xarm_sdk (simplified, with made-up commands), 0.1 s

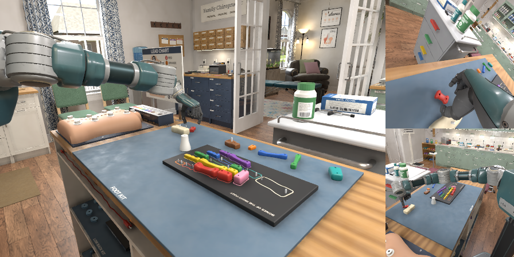R 604 -500 58, -1 0 -100, -23 -97 0, 34, tips 15 13 124, 15 80 125, 6 43 74, -10 40 66, -21 39 60. Base. Camera -478 -523 362, 95 2 -30, 1 -100 -4
arm.set_servo_cartesian([603.7, -500.1, 58.3, -179.9, 0.5, -13.3])
arm.set_gripper_position(301)
arm.move_thumb(14.8, 12.9, 124.1)
arm.move_index(15.0, 80.4, 125.2)
arm.move_middle(6.4, 43.5, 74.3)
arm.move_ring(-9.9, 40.2, 65.8)
arm.move_little(-21.4, 39.3, 59.8)
base.move(0.0, 0.0, 0.0)

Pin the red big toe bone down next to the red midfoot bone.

arm.set_servo_cartesian([603.0, -500.4, 52.3, -179.9, 0.5, -13.3])
arm.set_gripper_position(261)
arm.move_thumb(14.8, 17.9, 124.1)
arm.move_index(14.9, 75.4, 125.2)
arm.move_middle(6.4, 43.5, 74.4)
arm.move_ring(-9.9, 40.2, 65.9)
arm.move_little(-20.7, 39.1, 59.1)
